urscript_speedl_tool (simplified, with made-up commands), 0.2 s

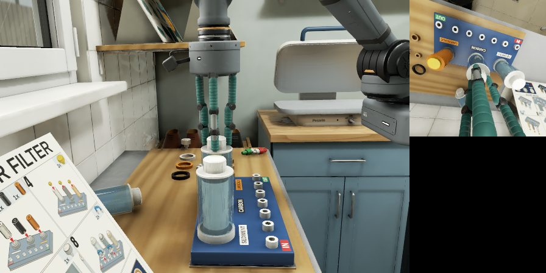R 19 176 678, 0 100 1, 80 0 -60, 39. Base. Camera 1207, -1 24 97, 100 3 0

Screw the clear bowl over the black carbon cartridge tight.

speedl(in_tool([-0.002, -0.001, 0.002, -0.01, 0.01, 1.89]), a=5)
rq_move(201)
set_base([0.000, 0.000, 0.00])
